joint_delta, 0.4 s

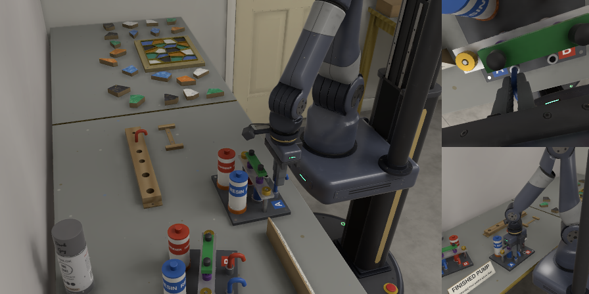R joints -33 17 126 0 37 33, 276 141 69, 0 0 -100, 0 -100 0, 9. Torso joints 420. Base. Camera 702 975 808, -25 -78 -57, -96 30 2

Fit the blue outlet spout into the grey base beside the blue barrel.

R502528508501464497491 B500500500
